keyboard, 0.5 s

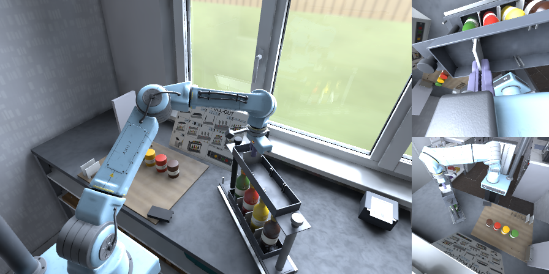R 175 551 674, -1 100 0, 32 0 -95, 2. Base. Camera 886, 1 58 81, 100 -1 0

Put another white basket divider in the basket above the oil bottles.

> r2 z12
